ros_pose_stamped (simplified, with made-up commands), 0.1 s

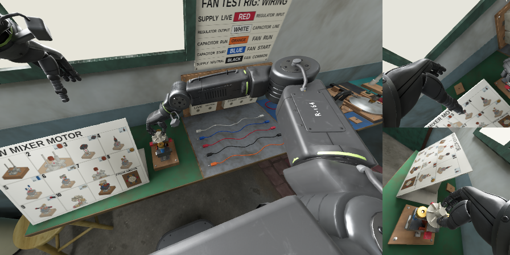R 487 4 986, -1 3 -100, 38 93 3, 24, tips 13 20 104, 21 58 106, 5 55 104, -9 34 48, -19 34 44. L 499 178 1219, 0 0 -100, -100 0 0, 81, tips 13 10 103, 18 -89 104, 3 -90 105, -11 -90 102, -24 -88 86. Base. Camera 129 -23 1392, 63 -20 -75, -31 -95 0
right_pose: {position: {x: 0.4867, y: 0.0041, z: 0.9860}, orientation: {x: -0.191, y: -0.981, z: -0.014, w: 0.006}}
right_gripper: {position: 0.0242}
right_thumb: {thumb_x: 0.0129, thumb_y: 0.0197, thumb_z: 0.1045}
right_index: {index_x: 0.0210, index_y: 0.0585, index_z: 0.1056}
right_middle: {middle_x: 0.0046, middle_y: 0.0546, middle_z: 0.1045}
right_ring: {ring_x: -0.0086, ring_y: 0.0339, ring_z: 0.0485}
right_little: {little_x: -0.0188, little_y: 0.0342, little_z: 0.0441}
left_pose: {position: {x: 0.4993, y: 0.1779, z: 1.2188}, orientation: {x: 0.707, y: -0.707, z: -0.001, w: 0.001}}
left_gripper: {position: 0.0806}
left_thumb: {thumb_x: 0.0126, thumb_y: 0.0103, thumb_z: 0.1033}
left_index: {index_x: 0.0177, index_y: -0.0890, index_z: 0.1043}
left_middle: {middle_x: 0.0033, middle_y: -0.0895, middle_z: 0.1052}
left_ring: {ring_x: -0.0105, ring_y: -0.0901, ring_z: 0.1021}
left_little: {little_x: -0.0237, little_y: -0.0879, little_z: 0.0857}
base: {forward: 0.0000, left: 0.0000, turn_left: 0.000}

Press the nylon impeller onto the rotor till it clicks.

right_pose: {position: {x: 0.4867, y: 0.0038, z: 0.9856}, orientation: {x: -0.191, y: -0.981, z: -0.014, w: 0.006}}
right_gripper: {position: 0.0258}
right_thumb: {thumb_x: 0.0129, thumb_y: 0.0195, thumb_z: 0.1045}
right_index: {index_x: 0.0210, index_y: 0.0594, index_z: 0.1056}
right_middle: {middle_x: 0.0056, middle_y: 0.0578, middle_z: 0.1051}
right_ring: {ring_x: -0.0086, ring_y: 0.0337, ring_z: 0.0524}
right_little: {little_x: -0.0181, little_y: 0.0334, little_z: 0.0463}
left_pose: {position: {x: 0.4994, y: 0.1778, z: 1.2187}, orientation: {x: 0.707, y: -0.707, z: -0.001, w: 0.000}}
base: {forward: 0.0000, left: -0.0001, turn_left: 0.000}
